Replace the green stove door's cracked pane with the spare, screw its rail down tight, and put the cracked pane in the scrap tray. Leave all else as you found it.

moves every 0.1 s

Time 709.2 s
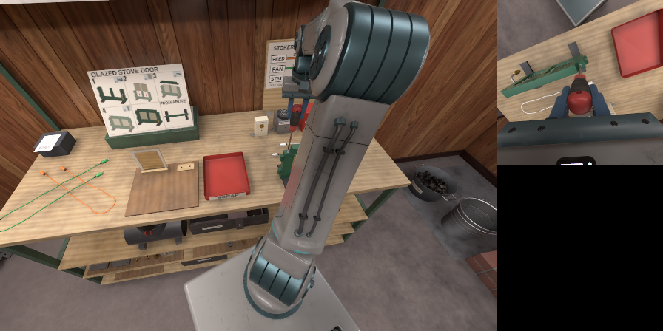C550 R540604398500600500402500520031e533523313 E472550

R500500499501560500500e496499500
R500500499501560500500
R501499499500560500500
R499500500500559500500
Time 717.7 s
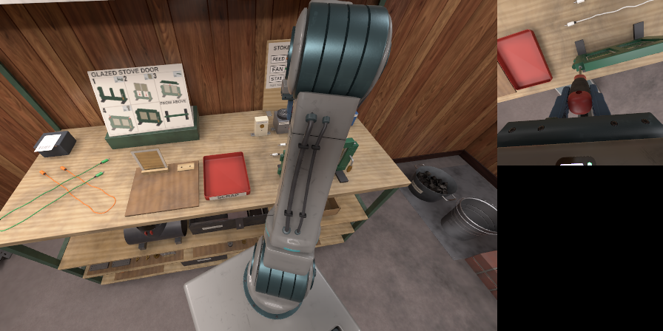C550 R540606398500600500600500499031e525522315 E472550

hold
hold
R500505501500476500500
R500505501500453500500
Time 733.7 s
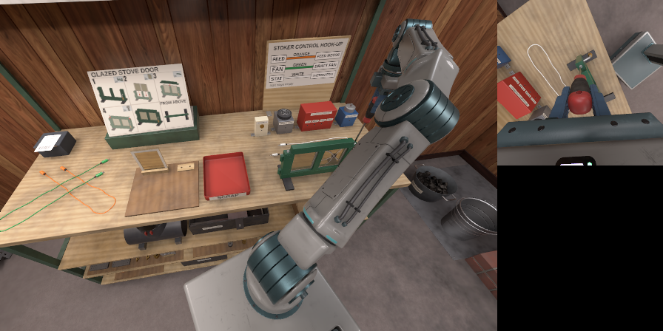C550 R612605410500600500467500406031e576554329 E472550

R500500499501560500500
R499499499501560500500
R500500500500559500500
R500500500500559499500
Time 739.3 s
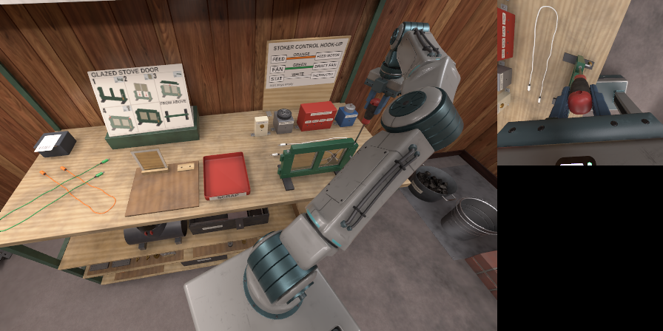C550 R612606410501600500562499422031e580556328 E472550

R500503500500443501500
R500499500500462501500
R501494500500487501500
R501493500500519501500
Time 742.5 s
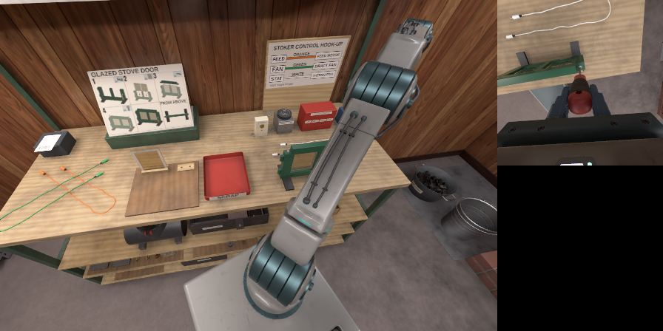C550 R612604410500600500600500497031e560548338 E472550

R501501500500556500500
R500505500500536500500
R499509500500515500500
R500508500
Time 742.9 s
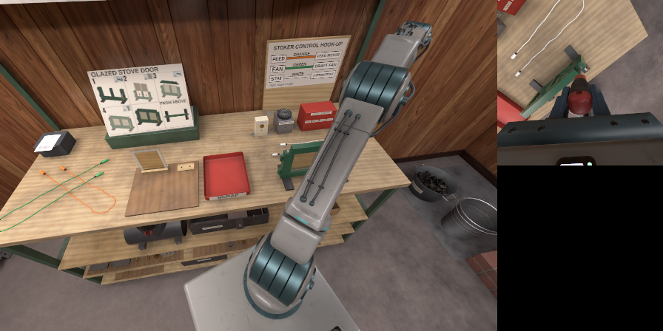C550 R612606410500600500590500456031e559548340 E472550

R499505500
hold
hold
R500505500500476501500
R500505500499453501500
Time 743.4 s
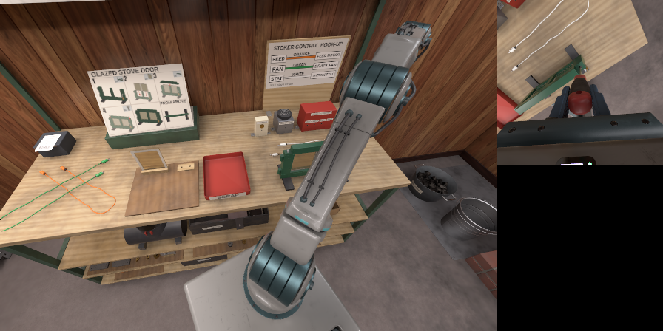C550 R612606410500600501597500474031e559548339 E472550

R500505500499441501500
R500505500499440501500
R500505500500439501500e510500492
R500505500500439501500e511500492
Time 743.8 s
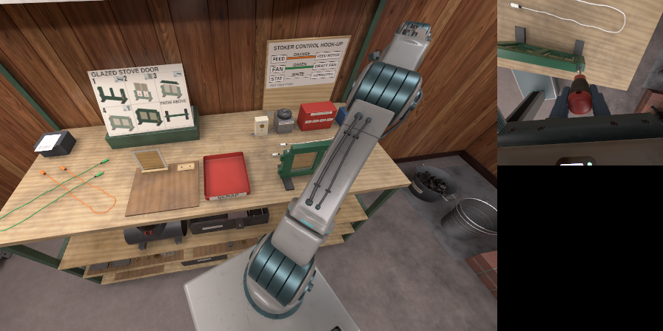C550 R612606410500600500584500554031e562548337 E472550

R501505500500439501500e510501493
R501505500499439501500e509502494
R501505500500439500500e510501494
R501505500500439500500
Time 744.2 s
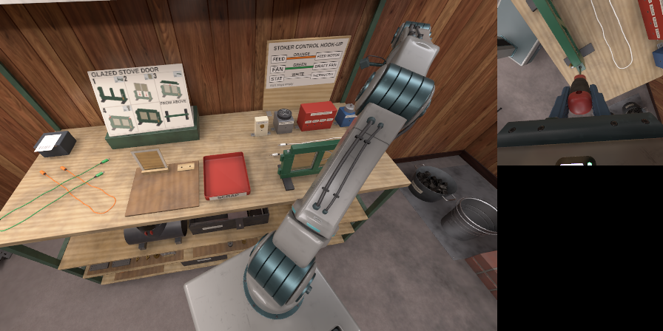C550 R612606409500600500517500599031e565548335 E472550

R501505500500439501500
R502505501500439500500
R502505501500439500500
R502505501500439500500
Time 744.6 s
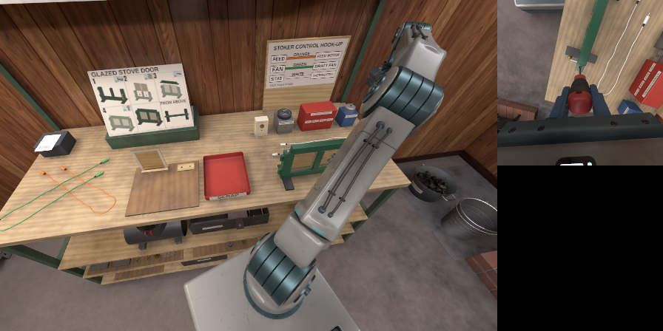C550 R612606409500600500438500578031e568549333 E472550

R502505501500439500500e511504494
R501505502500439500500e512505494
R501505501500439501500
R502505502500439501500
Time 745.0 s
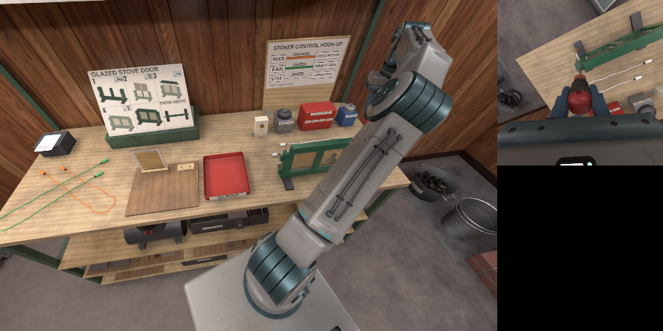C550 R612606409500600499400500506031e572551331 E472550

R501505502500439501500
R501505502501438501500
R500505501501438501500
R500505501501439501500
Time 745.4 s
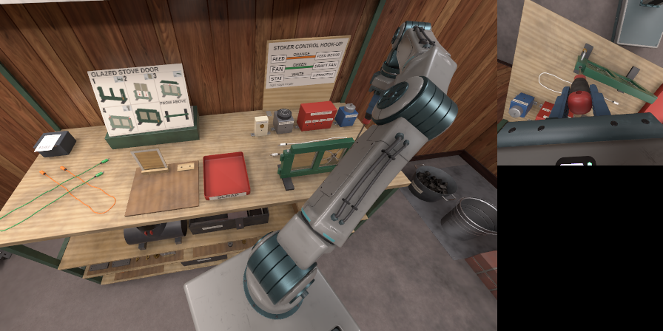C550 R612606409500600500429500430031e574552330 E472550

R500505502500439501500e512507495
R500505502500439501500
R501505502500439502500
R500505501500439502500
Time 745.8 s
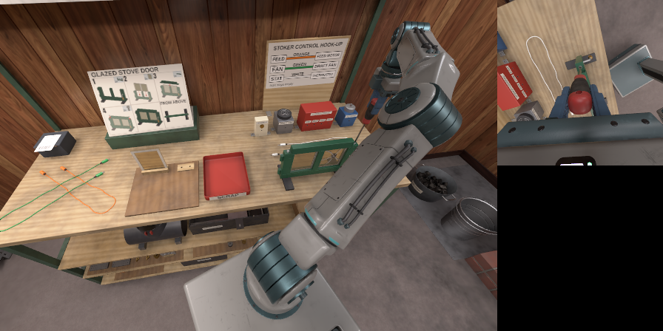C550 R612606410501600500504500400031e578555329 E472550

R500504501500439501500
R499504501500439501500
R500504501500439502500e511510496
R500503501500443502500e511510496
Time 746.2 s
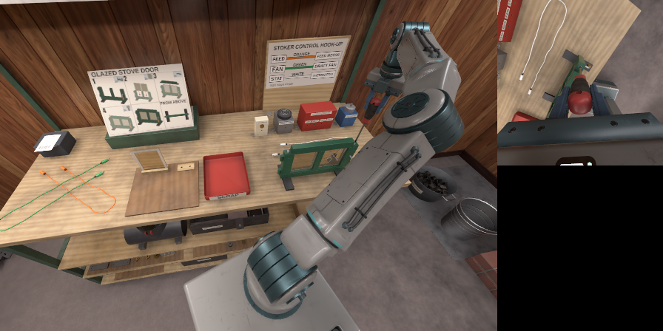C550 R612606410501600500577499436031e580557328 E472550

R500499500500462501500
R500494500500488501500
R500493500501520500500
R500495500501544500500
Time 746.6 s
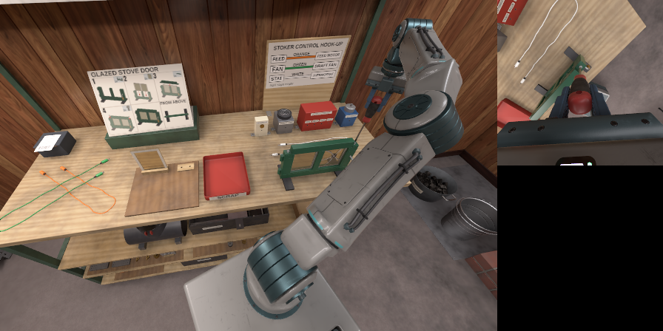C550 R612604410500600500578500438031e581558328 E472550

R500499500500556500500
R500499500500559500500
R501500500500560499500e495496502
R501499499500560499500
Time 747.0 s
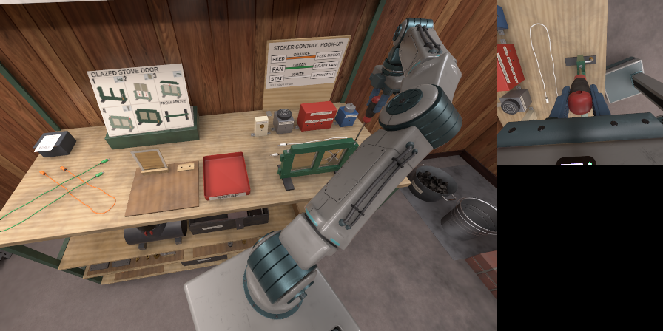C550 R612604410500600500508500400031e578555329 E472550

R500500499500559499500
R500499500500559499500
R500500499500560499500
R500499499501560500500
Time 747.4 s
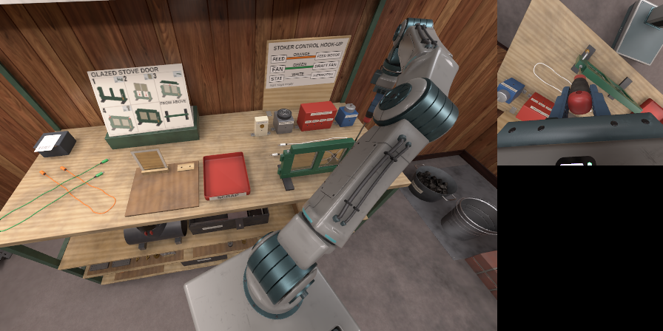C550 R612604409500600500431500428031e575553330 E472550

R500500499501560500500e495496501
R500500499500560500500
R500500500500559500500
R499499500500559499500
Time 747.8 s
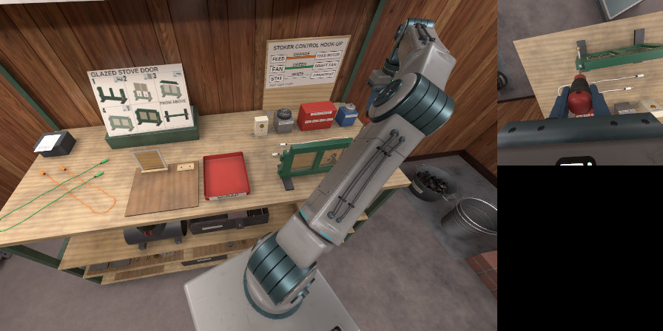C550 R612604409500600500400500502031e572551331 E472550

R499499499500560499500
R499500499500560500500
R500500500500560500500e495498503
R500500500500560500500
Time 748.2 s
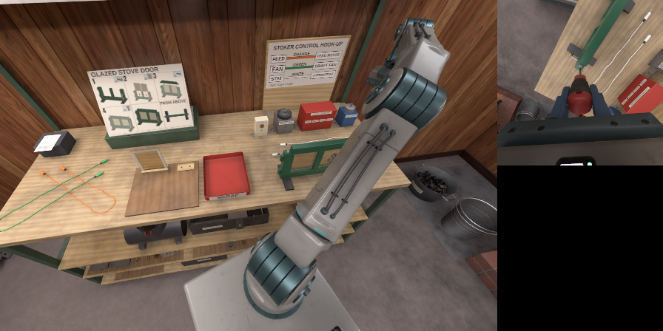C550 R612604409500600500435500576031e569550332 E472550

R499500500500559499500
R499500500500559499500
R499500500500560499500
R500500500501560500500
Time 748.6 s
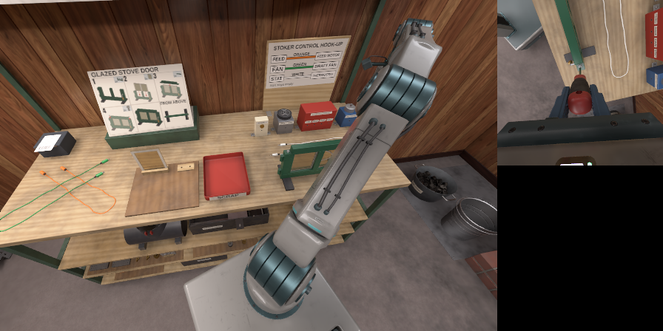C550 R612605409500600500513500599031e566549334 E472550

R500499500501560499500e494499503
R500499500500560499500
R499500501500559499500
R500500501500559500500
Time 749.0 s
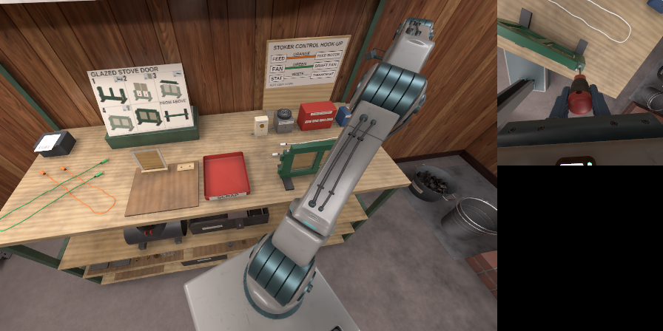C550 R611604410500600500582500557031e563548336 E472550

R500499500501560500500
R500499500500560499500
R500500500500560499500e494499504
R500501501500556499500
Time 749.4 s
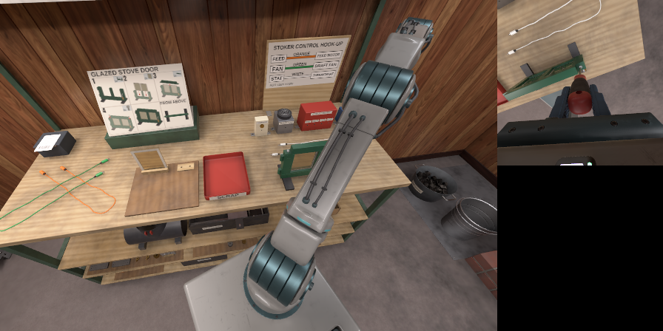C550 R612604410500600500597500477031e560548338 E472550

R501505499500536500500
R500509499500515500500
R499508500
hold
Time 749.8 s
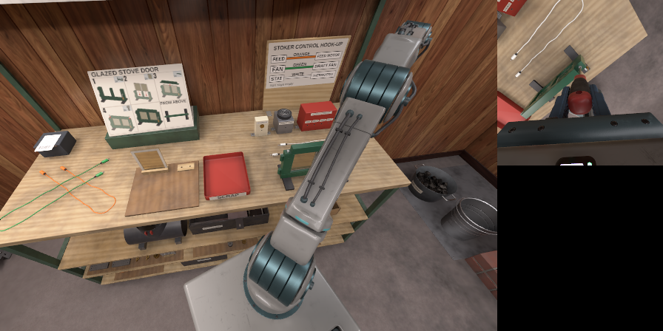C550 R612606410501600501590500455031e559548339 E472550

hold
R500505500499477501500
R500505500500455501500
R500505500500444501500
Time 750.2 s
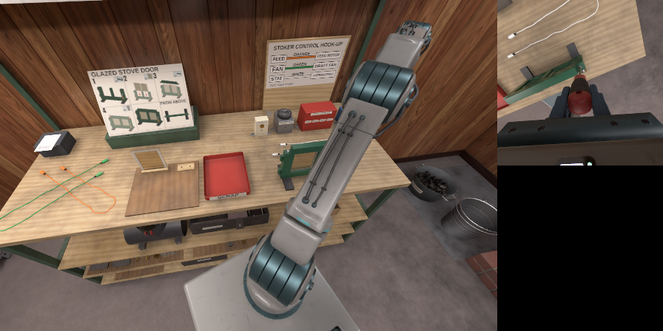C550 R612606410500600501600500492031e560548339 E472550

R500505500499443501500
R500505500499443501500e511501494
R501505500499443501500e511502493
R501505499500443501500e511501494
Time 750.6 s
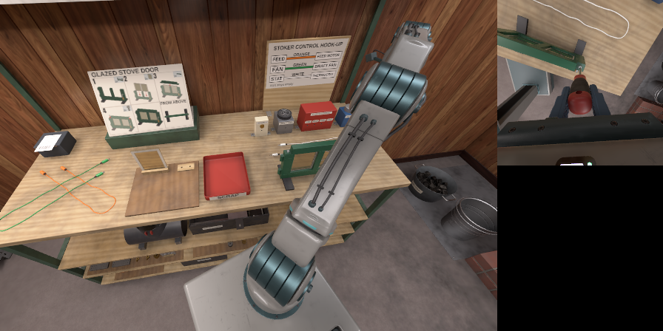C550 R612606410500600500576500565031e563548336 E472550

R501505500499442501500e508503495
R500505500499442500500e508502495
R501505500499442501500
R501505500500443501500
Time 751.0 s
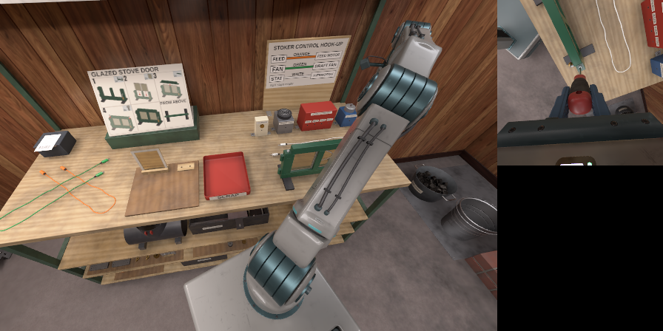C550 R612606409500600500507500600031e566548334 E472550

R501505500500443501500
R501505501500442500500
R501505501500442500500
R502504501500443500500
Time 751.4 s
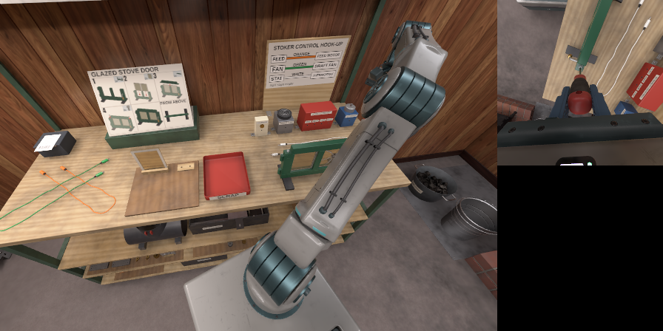C550 R612606409500600500434500576031e568549333 E472550

R502504501500443501500e512505495
R501504501500442500500e512504495
R501504501500442500500e510504494
R501504501500443500500e509504495
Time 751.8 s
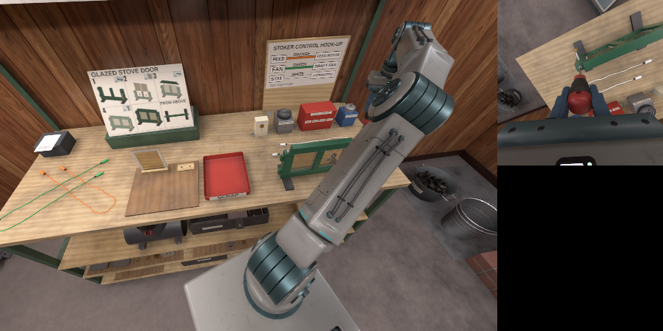C550 R612606409500600500400500507031e572551331 E472550

R501504501500443501500
R501504501500443501500
R500504501500446501500
R500504501500464500500
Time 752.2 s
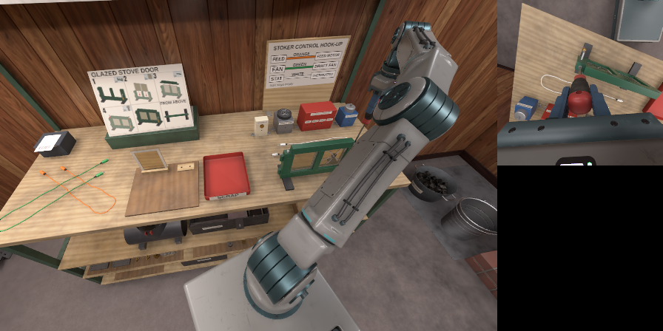C550 R612606409501600500422500437031e575552330 E472550

hold
R501504501501496501500
hold
hold
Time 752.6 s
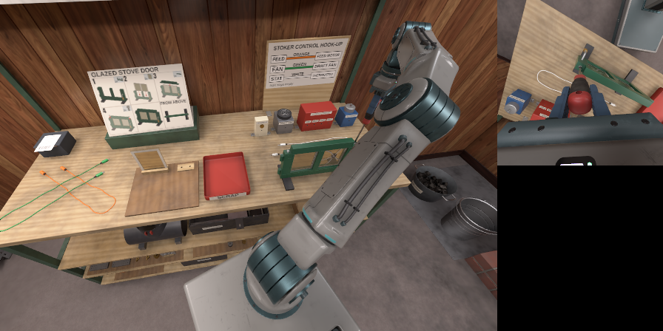C550 R612606409500600500426500433031e575553330 E472550

hold
R500494501
R497483501
R486469498500498499500
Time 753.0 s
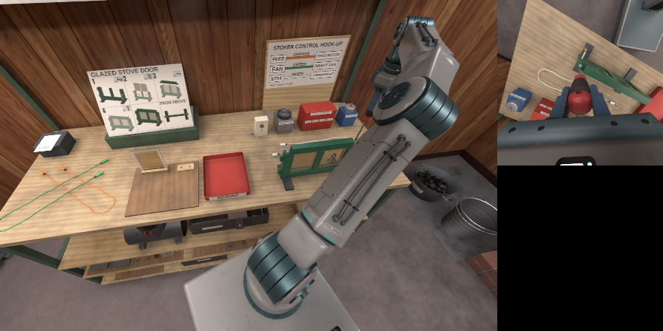C550 R611602409500600500426500432031e574552329 E472550

R471465493500496497500
R452475489500493496500e478465476
R438490487500491496500e473462470
R431499485499490495500e468463471
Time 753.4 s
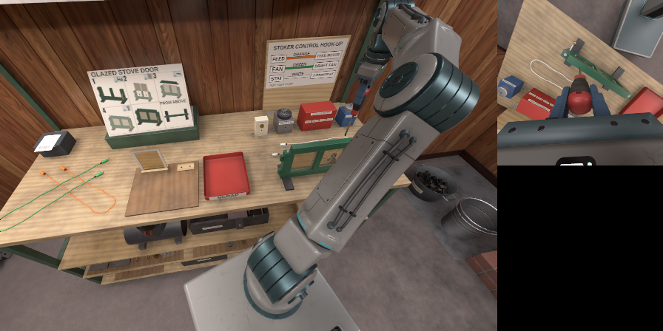C550 R591594405506600501434504425031e566540321 E472550

R429501486499490495500e465467475
R429501486499490495500e464472479
R430501486499490495500e464476481
R430500486499490495500e464480483
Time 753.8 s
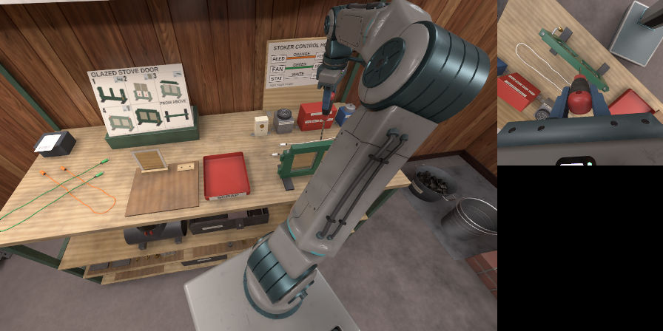C550 R562594399514599501445508417031e551528312 E472550

R430500486499490495500e465483486
R430501486499490496500e467487488
R430501486500491495500e470490490
R430503486500491495500
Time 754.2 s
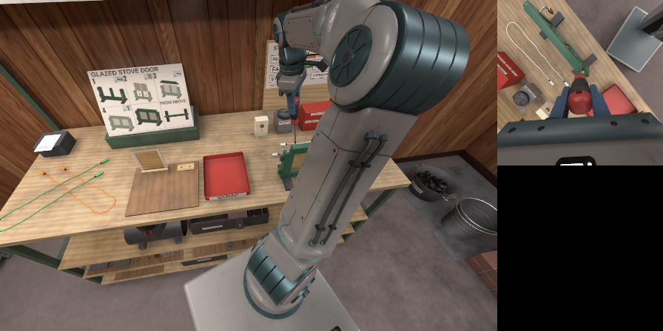C550 R534595394521598503458511410031e537522307 E472550

R431507487499490495500
R433513488498490496500
R436518488498491495500
R439522488498492495500
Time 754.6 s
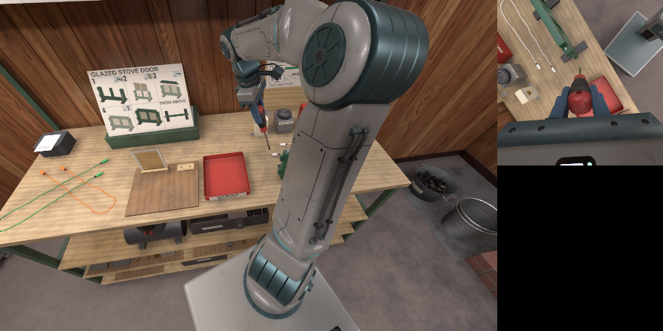C550 R507601388528596504471512405031e530521309 E472550

R440526488498492495500e492509530
R441527489498492496500e490513536
R441528489497492496500
R440528488497492496500
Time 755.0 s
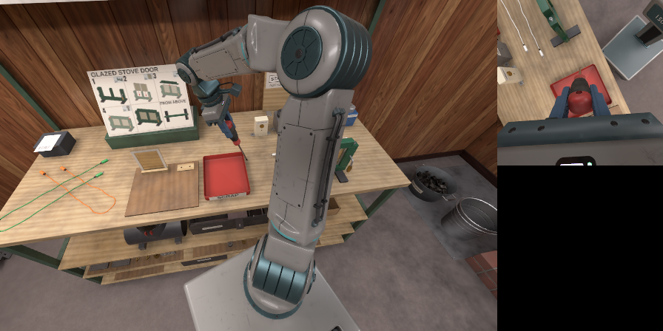C550 R483612383534594503482510402031e525526323 E472550

R440528488498492496500
R441528488498492496500
R440528488498492496500e462528538
R440529489498492495500
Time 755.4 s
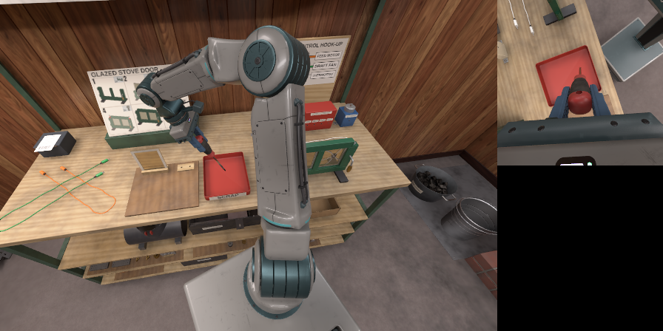C550 R458624378539592504494507400031e511535338 E472550

R440528489498492495500
R441528488497492495500
R441528488498492496500
R441529488498492496500e445541513
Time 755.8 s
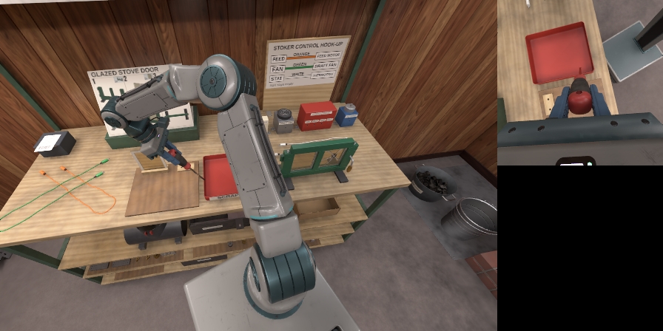C550 R434635374545589506505504400031e490549348 E472550

R441529489498492496500
R447533489498493496500
R456537491498494497500
R474538495499496498500
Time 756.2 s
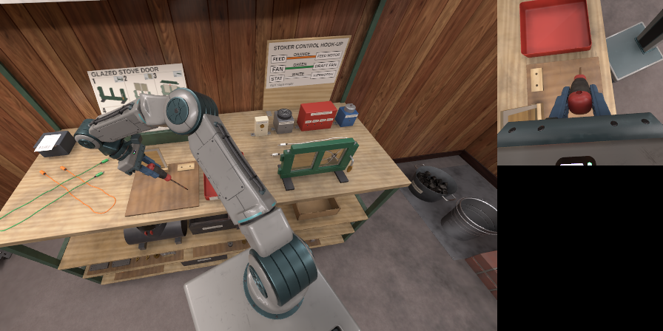C550 R414649369549587507514500401031e469567350 E472550

R488535499
R490527500
R482521497e483523499
R474527496
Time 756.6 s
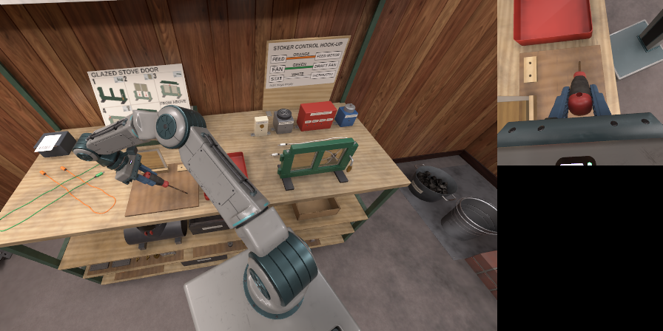C550 R408659369551586508515500401032e460577349 E472550

R472532497
R474533497
R475535496
R479537497
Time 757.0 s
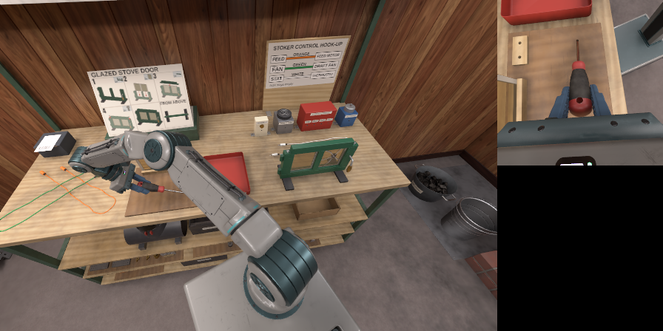C550 R398672367552585508515500401031e449591344 E472550

R482540498
R488534500
R492528500
R495522500
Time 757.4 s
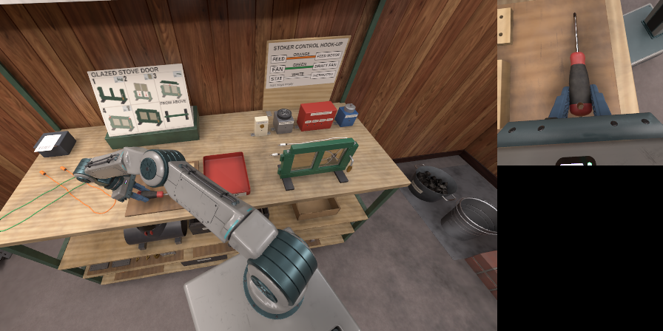C550 R393685366551586507515500401032e444604340 E472550

R497515500
hold
R499504501
hold
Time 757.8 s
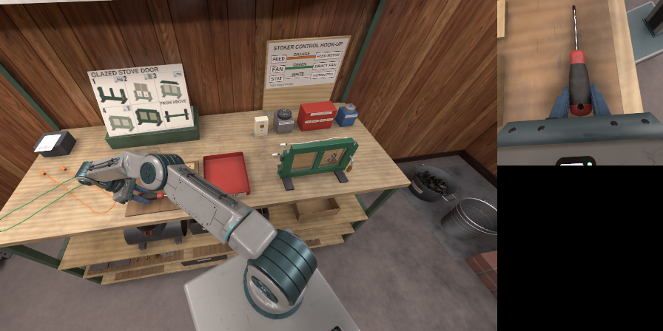C550 R393688366551586508515500401031e442607339 E472550

hold
R500500500500500500500
hold
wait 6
R500500500500500500525
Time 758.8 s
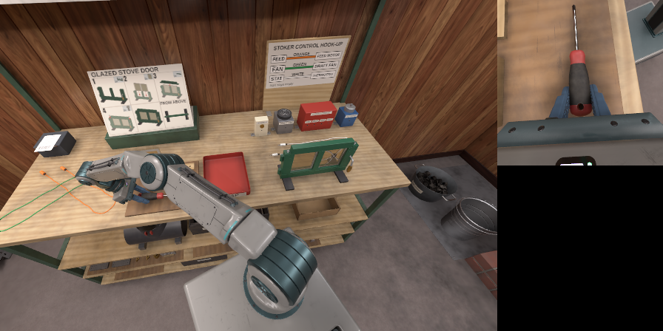C550 R393688366551586508515500401032e442607339 E472550

hold
hold
hold
hold
hold
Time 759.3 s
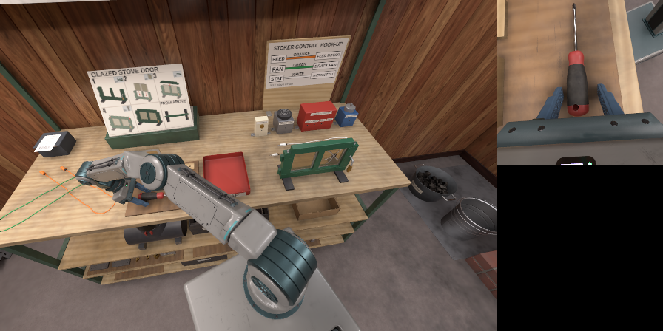C550 R393688366551586508515500401056e442607339 E472550

R500484501500500502500
R500467501
R503447502
R508440501500500500508
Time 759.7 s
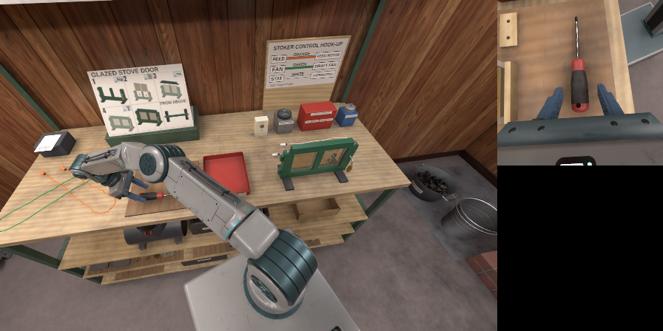C550 R393677366549587508515500401056e445597341 E472550

R520438504e526449512
R536445506e537447518
R551459510
R560471511
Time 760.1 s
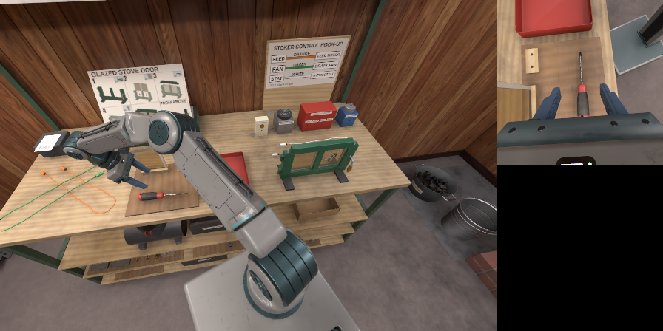C550 R406654369549587508515501401064e459576347 E472550

R565481511
R567485512e555461511
R568487512e555465508
R568486512e554467503
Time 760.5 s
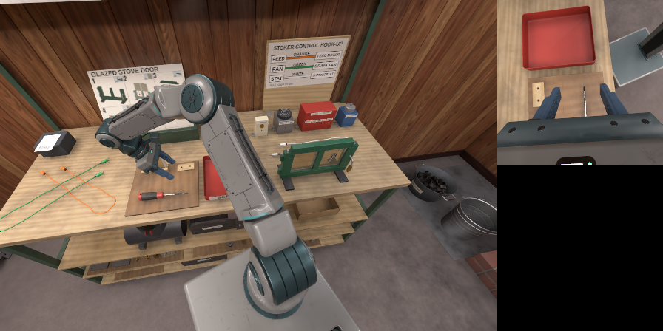C550 R432647374549587508515501401064e481558351 E472550

R567486512
R567486512
R567486512
R567486511e546474484
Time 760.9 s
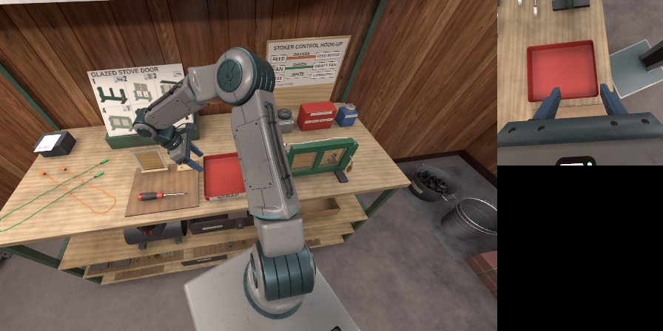C550 R459642378549587508515501401064e501545347 E472550

R566486511499500500500e545476482
R566486512e541478479
R567486512e537479476
R567486511500500499500e534481474
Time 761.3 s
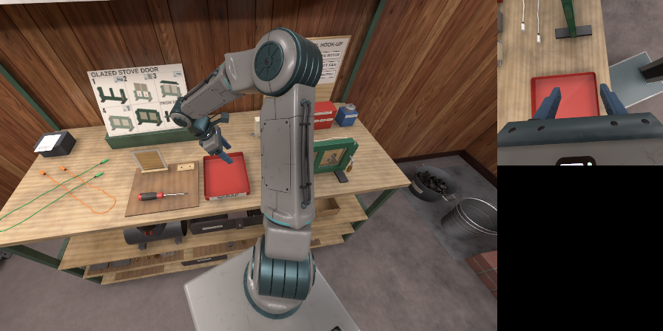C550 R486636383549587508515500401064e519536339 E472550

R566486511
R566486512
R566487512
R566488512e523490477
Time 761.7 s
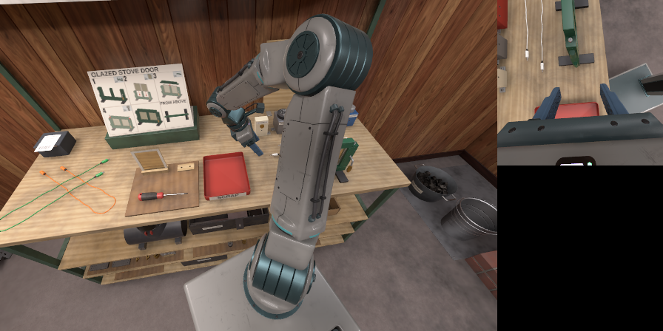C550 R513631388549587508516500401064e530529328 E472550

R565490512e523494481
R564493513
R561497513
R557500513
